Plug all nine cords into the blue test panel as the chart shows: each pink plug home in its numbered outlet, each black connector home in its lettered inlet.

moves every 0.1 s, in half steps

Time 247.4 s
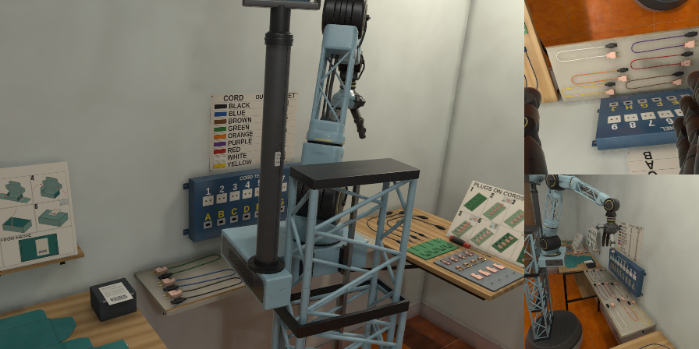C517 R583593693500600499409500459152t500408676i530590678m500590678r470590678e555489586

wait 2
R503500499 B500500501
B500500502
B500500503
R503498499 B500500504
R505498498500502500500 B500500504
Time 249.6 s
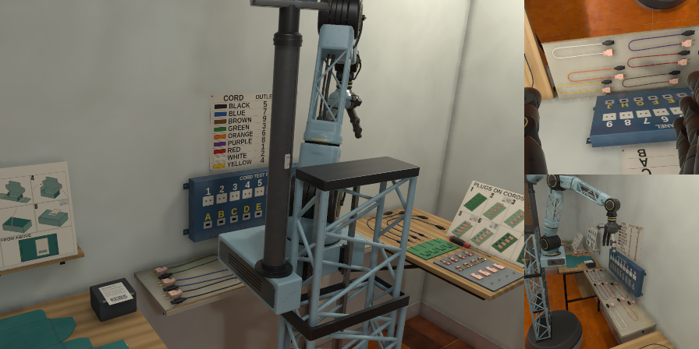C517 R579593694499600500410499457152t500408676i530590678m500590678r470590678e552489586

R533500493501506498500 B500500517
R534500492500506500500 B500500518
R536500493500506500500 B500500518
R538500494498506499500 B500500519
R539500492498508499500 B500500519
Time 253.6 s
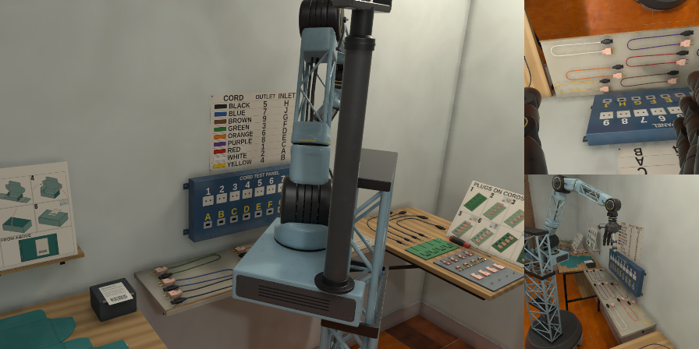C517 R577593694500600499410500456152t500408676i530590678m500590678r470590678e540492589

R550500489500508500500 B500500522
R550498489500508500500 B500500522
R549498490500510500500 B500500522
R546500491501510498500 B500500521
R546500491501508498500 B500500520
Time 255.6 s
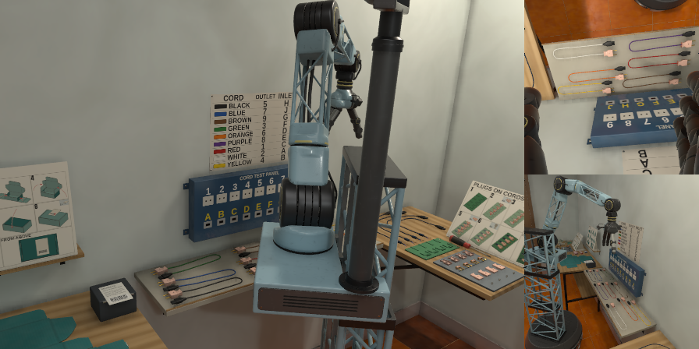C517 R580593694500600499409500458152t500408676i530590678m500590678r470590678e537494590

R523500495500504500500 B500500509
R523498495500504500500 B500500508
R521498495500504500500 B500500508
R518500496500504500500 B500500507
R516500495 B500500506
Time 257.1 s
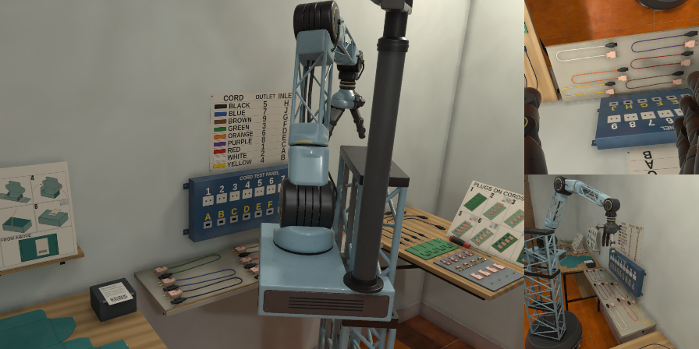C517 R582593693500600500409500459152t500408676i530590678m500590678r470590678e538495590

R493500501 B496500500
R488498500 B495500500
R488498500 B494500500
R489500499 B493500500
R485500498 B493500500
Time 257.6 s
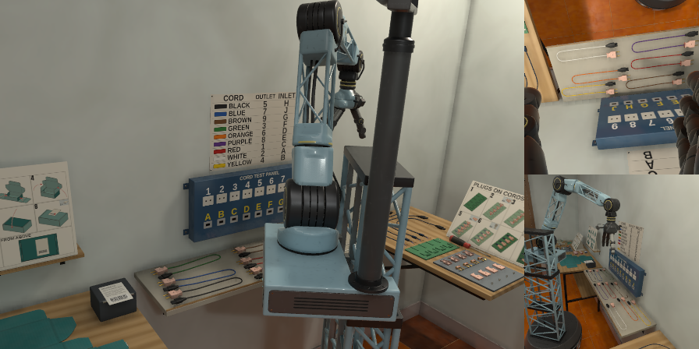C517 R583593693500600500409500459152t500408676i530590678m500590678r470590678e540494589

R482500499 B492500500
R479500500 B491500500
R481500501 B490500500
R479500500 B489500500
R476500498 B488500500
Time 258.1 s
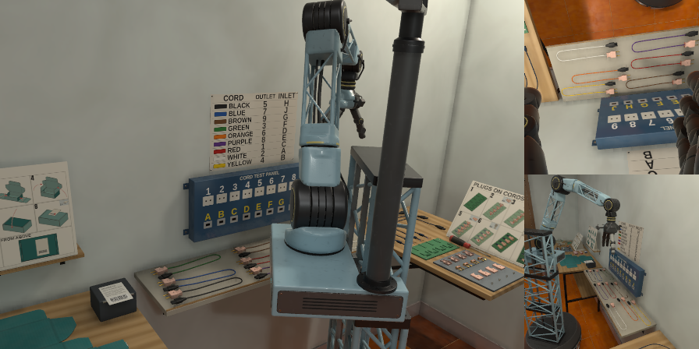C517 R582593693501600500409500459152t500408676i530590678m500590678r470590678e543494588

R476500498 B488500500
R475498500 B487500500
R472500501 B487500500
R472500501 B486500500
R470500500 B485500500
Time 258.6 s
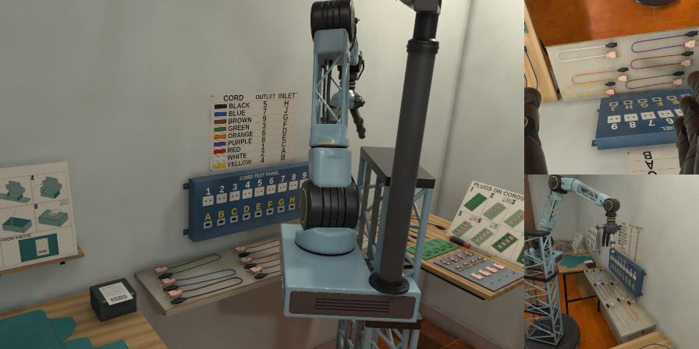C517 R582593693501600500409500459152t500408676i530590678m500590678r470590678e548493586

R470498500 B485500500
R470498500 B485500500
R466500499 B484500500
R466500499 B483500500
R468500500 B483500500
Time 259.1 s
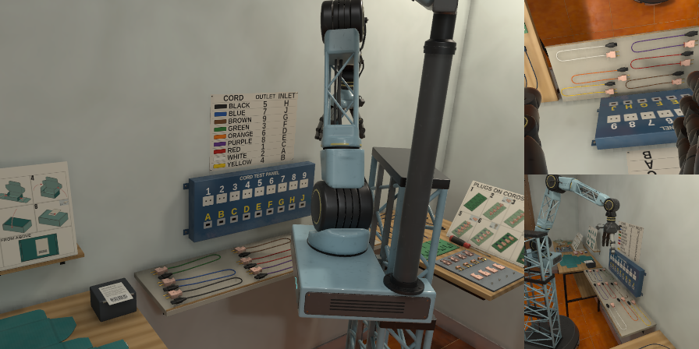C517 R582593693501600500409500459152t500408676i530590678m500590678r470590678e555492584

R468500500 B483500499
R466500499 B483500499
R466500499 B483500500
R466500499 B483500500
R463500500 B483500500
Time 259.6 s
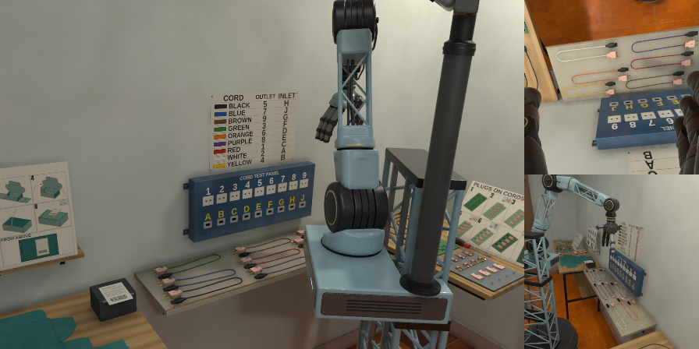C517 R583593693501600500409500459152t500408676i530590678m500590678r470590678e562492583

R465500501 B482500500
R466498499499500502500 B482500500
R466498499 B483500500
R466500499 B483500500
R464500499 B483500500
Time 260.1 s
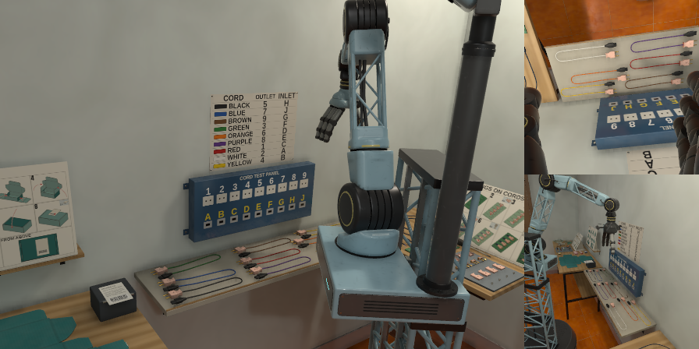C517 R582593693500600499409500459152t500408676i530590678m500590678r470590678e569492582

R468500500 B483500500
R468500500 B484500500
R468500500 B484500500
R469500499 B484500500
R470500500 B485500500
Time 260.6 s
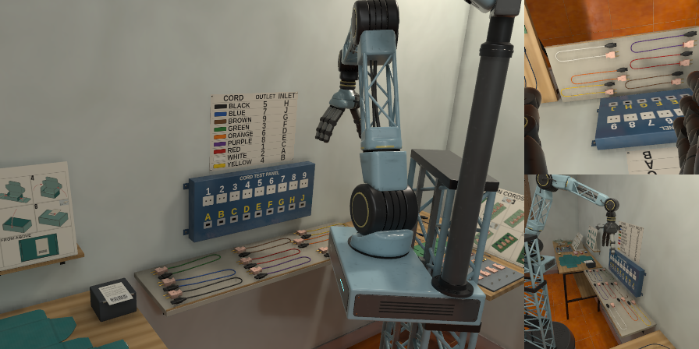C517 R583593693500600499409500459152t500408676i530590678m500590678r470590678e576492582

R470500500 B486500500
R470500500 B486500500
R473500499 B486500500
R477498501 B487500500
R475498500 B488500500
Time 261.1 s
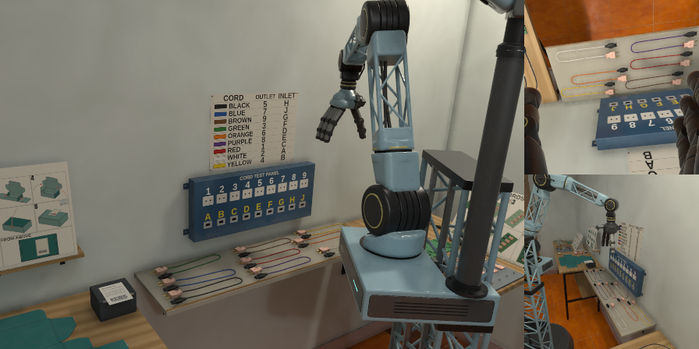C517 R583593693500600499409500459152t500408676i530590678m500590678r470590678e581492581

R475500500 B489500500
R478500499 B489500500
R481500501 B490500500
R482500499 B491500500
R482500499 B491500500
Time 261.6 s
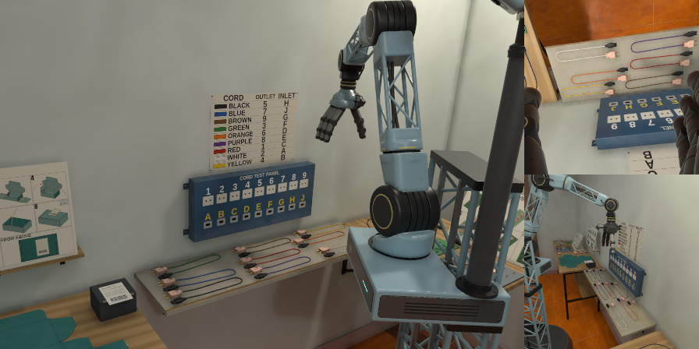C517 R583593693500600499409500459152t500408676i530590678m500590678r470590678e585492581

R485500498 B492500500
R488500500 B493500500
R488500500 B494500500
R489500499 B495500500
R494500499 B497500500
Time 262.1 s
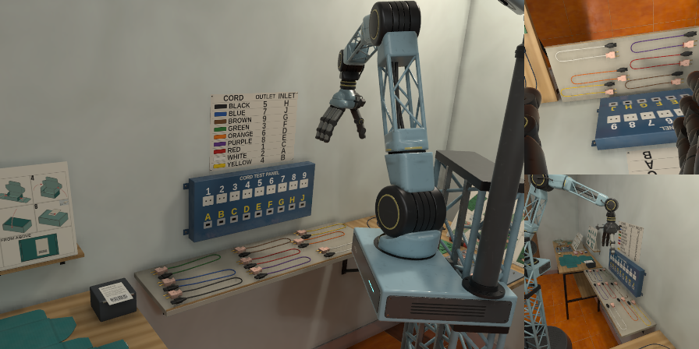C517 R583593693500600499409500459152t500408676i530590678m500590678r470590678e588492581

R496500500 B497500500
R496500500
hold
R496498498
R494500499 B500500498
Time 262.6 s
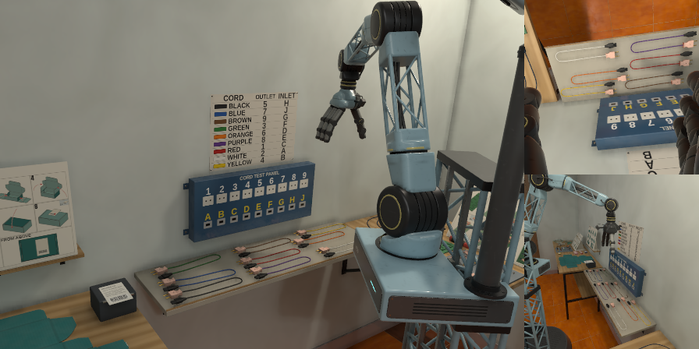C517 R583593693500600499409500459152t500408676i530590678m500590678r470590678e589492581

R496500500 B500500496
R496500500500498500500 B500500494
R492500498 B500500492
R489500496500498500500 B500500490
R486500497500498500500 B500500489
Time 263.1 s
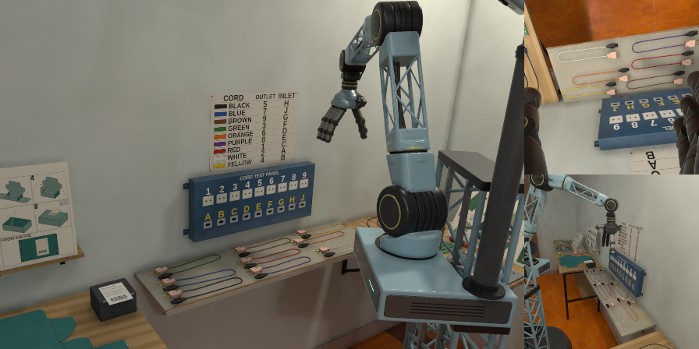C517 R584593693500600499408500460152t500408676i530590678m500590678r470590678e589492582

R481500497500496500500 B500500487
R476500494500494500500 B500500486
R474498493 B500500484
R470498492500496500500 B500500482
R467500493500494500500 B500500481
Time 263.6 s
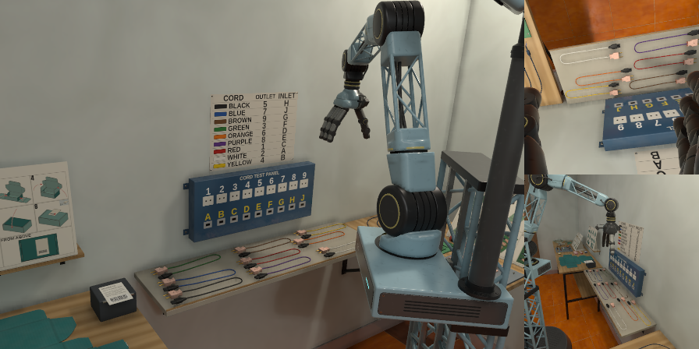C517 R587593694500600499408500462152t500408676i530590678m500590678r470590678e591492582

R464500494500492500500 B500500480
R461500492500492500500 B500500479
R459500491500492500500 B500500478
R456500489500492500500 B500500478
R453498490500492500500 B500500477
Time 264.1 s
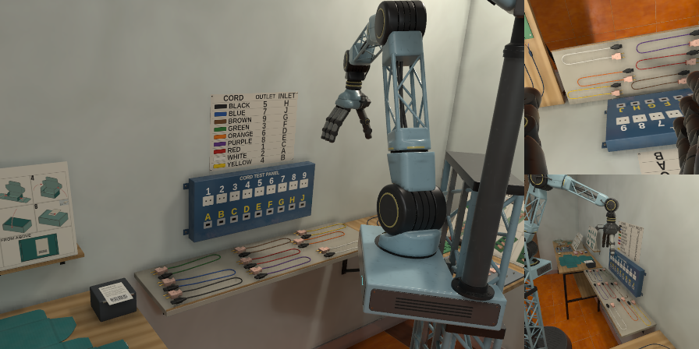C517 R588593694500600499407500462152t500408676i530590678m500590678r470590678e592491583

R453498490500492500500 B500500476
R453500490499492502500 B500500476
R451500489499492502500 B500500476
R449500488500490500500 B500500475
R447500489500490500500 B500500475
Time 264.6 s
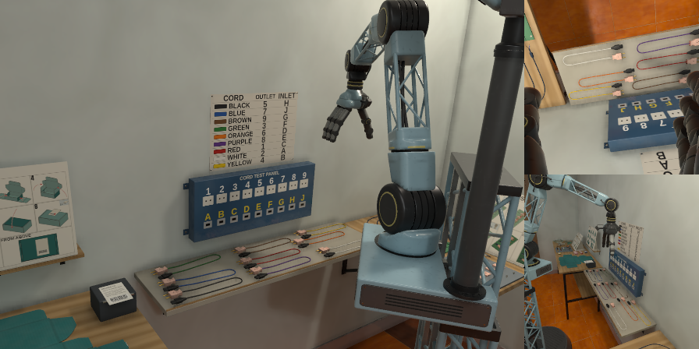C517 R590593694500600499407500463152t500408676i530590678m500590678r470590678e594491583

R449500490500490500500 B500500476
R449500490500490500500 B500500477
R449500490500490500500 B500500477
R451500489500492500500 B500500478
R453500490500492500500 B500500479
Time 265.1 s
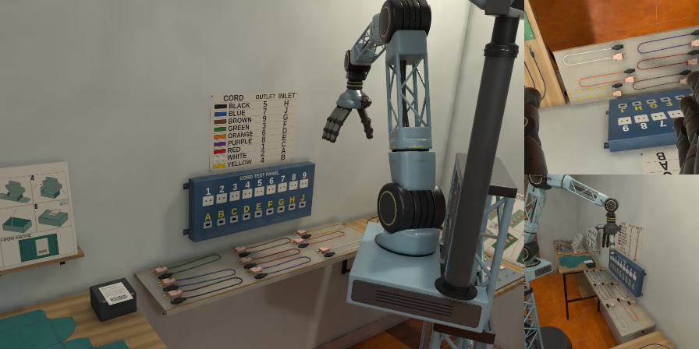C517 R590593694501600499407500463152t500408676i530590678m500590678r470590678e595490583

R453498490499492502500 B500500480
R453498490499492502500 B500500480
R456500492500492500500 B500500482
R459500491500492500500 B500500483
R462500490500492500500 B500500485
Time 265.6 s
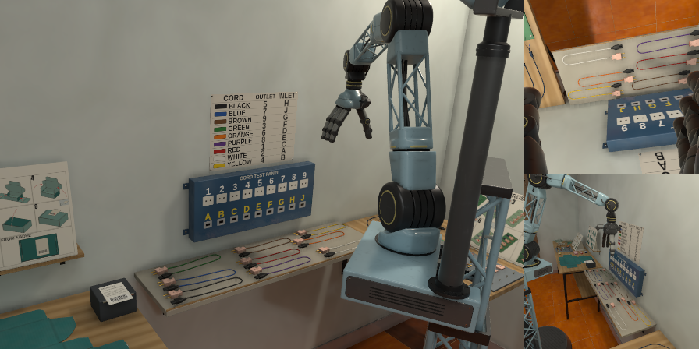C517 R589593694500600499407500463152t500408676i530590678m500590678r470590678e596490584

R464500491502494501500 B500500487
R465500492502494501500 B500500488
R472498493500494500500 B500500490
R475500495 B500500492
R477500496499496502500 B500500494
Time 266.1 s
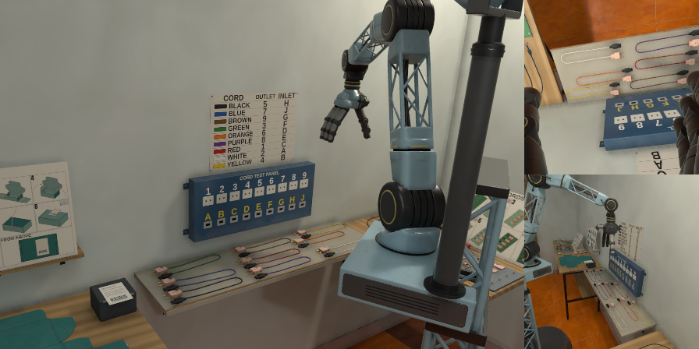C517 R587593694500600500408500462152t500408676i530590678m500590678r470590678e597490583

R481500497 B500500495
R488500498500498500500
R490500497500498500500
R490500497500498500500
R492498498500498500500
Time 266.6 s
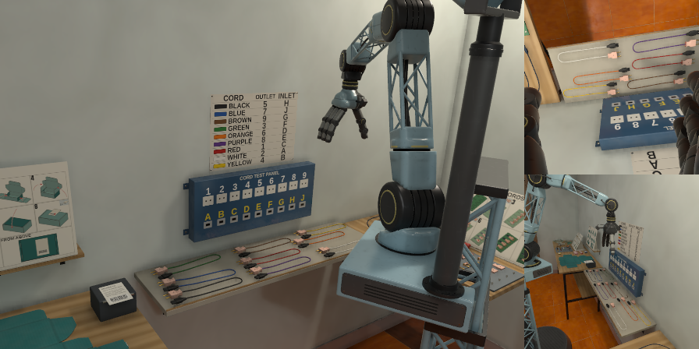C517 R584593693500600500408500460152t500408676i530590678m500590678r470590678e597490583

hold
R498500499
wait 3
Ri500501499r500501499
Ri500509496r500509496
Ri500517491r500517491
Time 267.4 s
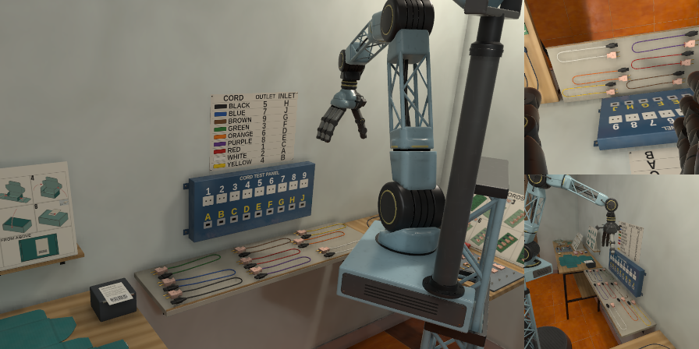C517 R584593693500600500408500460152t500408676i530592677m500590678r470592677e596490583

Ri500524487r500524487
Ri500519488r500519488
Ri500516489r500516489
Ri500512490r500512490
Ri500508493r500508493
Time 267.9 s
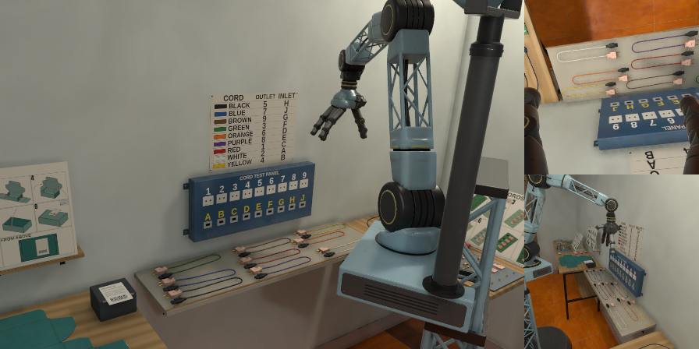C517 R584593693500600500408500460152t500407676i530619661m500590678r470619661e596490583

Ri500505496r500505496
R496504498t500503500m500498500
R487514495t500506500m500494500
R482518495t500509500m500491500
Rt500510500m500490500
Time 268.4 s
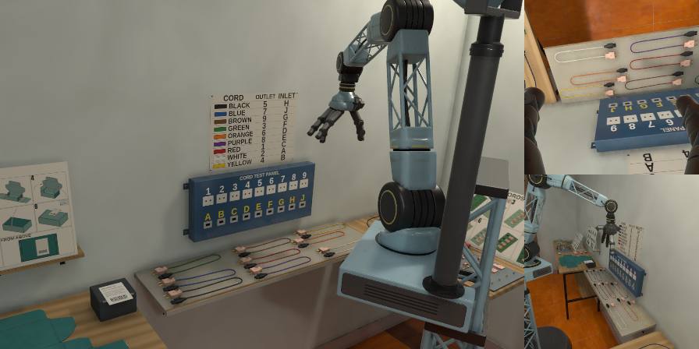C517 R582595692500600499408500460148t500413676i530625657m500584679r470625657e596490583

Rt500510499m500490499
R501500498t500509499m500489499
Rt500507500m500489500
Rt500506500m500489500
Rt500506500m500489500
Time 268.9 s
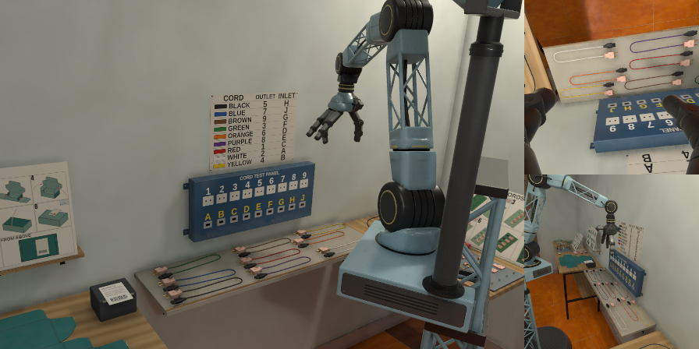C517 R581596692500600500408500460119t500425676i530625657m500568678r470625657e596490583

Rt500507500m500489500
R500498500t500508500m500489500
R500492500t500508499m500489500
R500484500t500509499m500488499e500484500
R500474500t500509500m500488494e499470502
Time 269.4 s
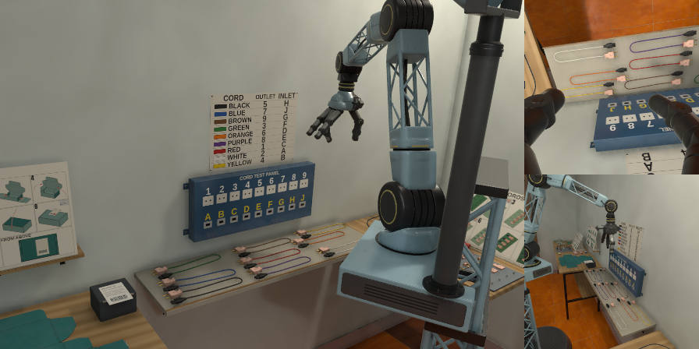C517 R581594692500600500408500460092t500436676i530625657m500551678r470625657e596489583

R500466500t500509500m500488489e499462502
R500458500t500509500m500489485e500460500
R500448500t500510500m500490487e502458496
R501450498t500509499m500490493e501458498
R500454500t500510494m500490497e501458498
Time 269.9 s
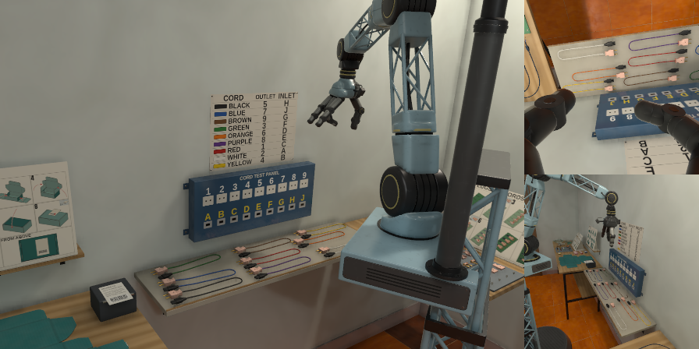C517 R581582692500600500408500460061t500448676i530625657m500533661r470625657e596478582

R500458500t500511488m500494499e500458500
R500458500t500512484m500495499e500458500
R500460500t500511487e499458502
R500460500t500510492m500498500e499458502
R500458500t500508497e500458500
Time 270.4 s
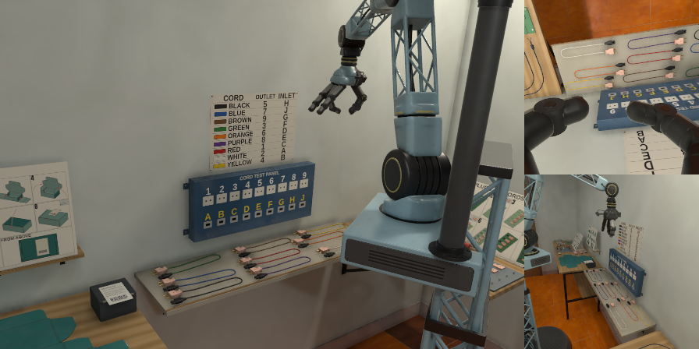C517 R581570692500600500408500460036t500466658i530625657m500525660r470625657e596466583

R500456500t500506499e500458500
R500458500t500494504m500499500e500458500
R498460499t500503501m500500501e500458500
R498458499m500500501e500458500
R500456500m500501500e500458500
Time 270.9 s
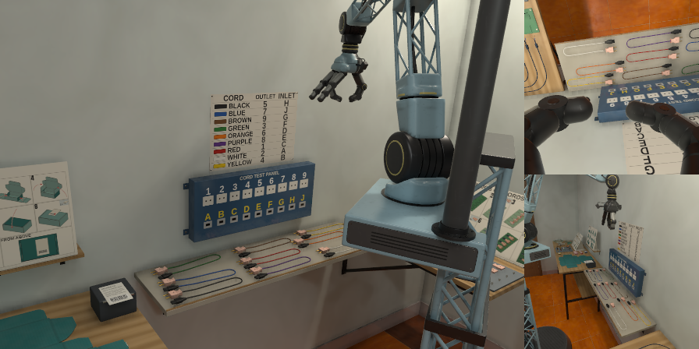C517 R581559692500600499408500460032t500470659i530625657m500525661r470625657e596455582

R500458500e500458500
R500460500m500500499e500458500
R500460500e500458500
R500458500e500458500
R501458498e500458500
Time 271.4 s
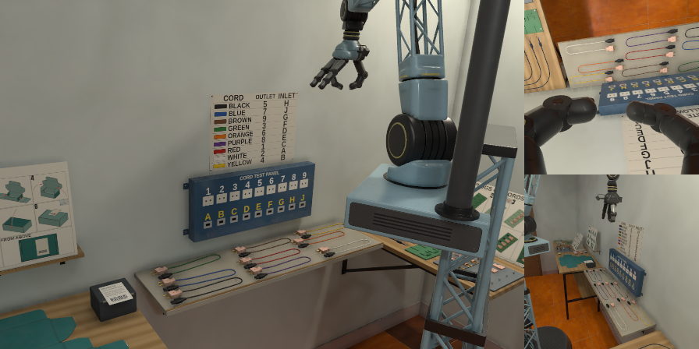C517 R581548692500600500408500460029t500472658i530625657m500525660r470625657e596443583

R500458500e500458500
R500462500e499458502
R500470500e498458504
R500482500e499472502
R500492500e500488500
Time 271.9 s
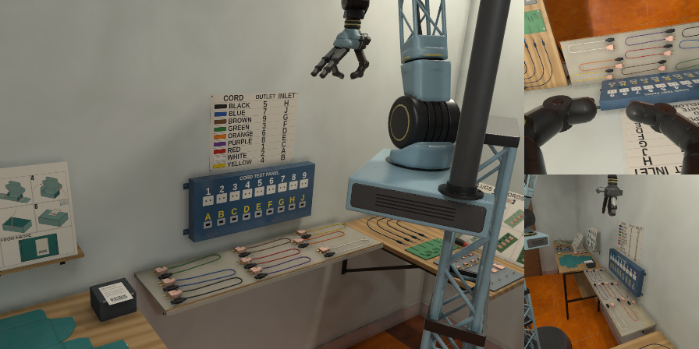C517 R581539692500600500408500460029t500473658i530625657m500525660r470625657e596433583

hold
hold
hold
hold
R500502500
R499508502
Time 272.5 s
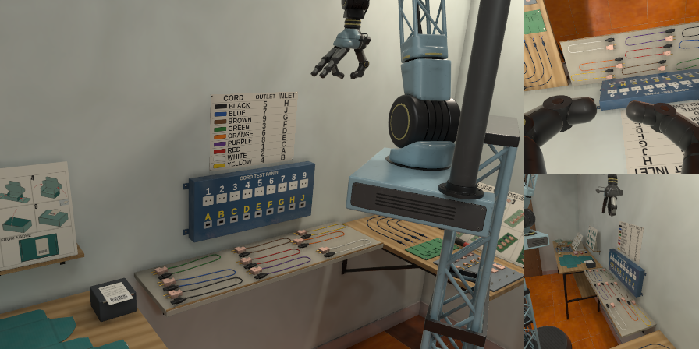C517 R581539692500600500408500460029t500473658i530625657m500525660r470625657e596433583

R497516505
R498524508501502498500
R497534510
R496542511501502498500
R497548514502504496500
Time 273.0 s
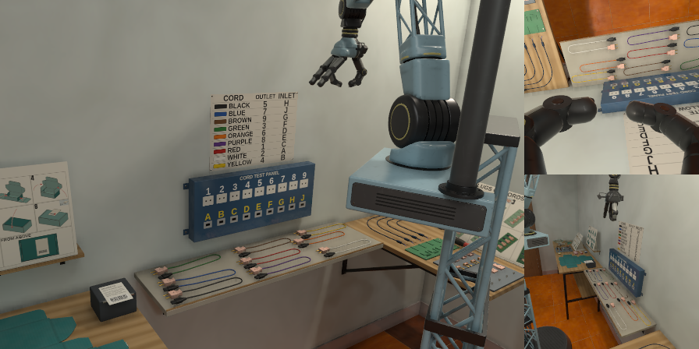C517 R580548695501600500408501461029t500473658i530625657m500525660r470625657e594435588

R496554516502504496500
R495564513502504496500
R493570512
R493576512502504496500
R493580512504504497500
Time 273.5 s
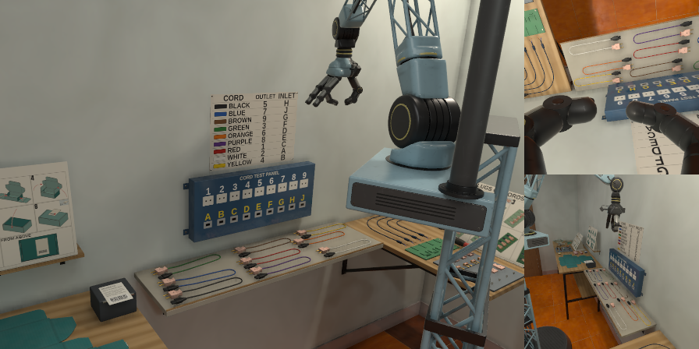C517 R579567699505600501406505465029t500473658i530625657m500525660r470625657e591439597

R491588511504504497500
R495592509505502496500
R494596506505502496500e486528545
R494598503505502496500
R494600503506500497500
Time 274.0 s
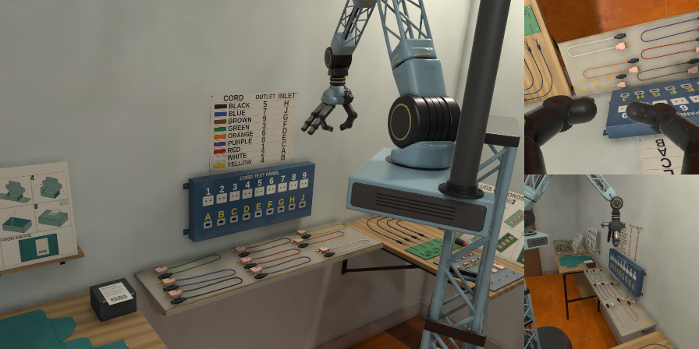C517 R578593701509600503406509468029t500473658i530625657m500525660r470625657e586447610

R492602502506498497500
R493602501507496495500e478540547
R494602503509492496500e481540547
R490600506513488498500e478542545
R484596507514484499500e476544544
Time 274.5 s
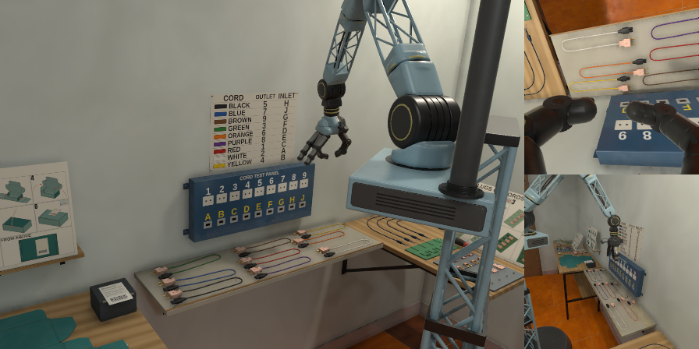C517 R575621702512599512409515462029t500473658i530625657m500525660r470625657e580458623

R476592510514478499500e474546543
R468590512516472500500e473548540
R457584511516468504500e474548538
R449578506516466509500e474546534
R440572501515464510500e475546532
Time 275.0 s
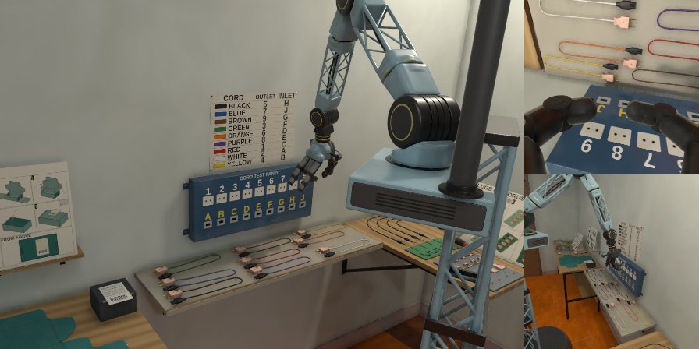C517 R564644705503596526422519441029t500473658i530625657m500525660r470625657e573472635

R433568493513462514500
R428562485510462515500
R425558474506464517500e478544524
R424554465505464519500
R426550457503466520500e483542523
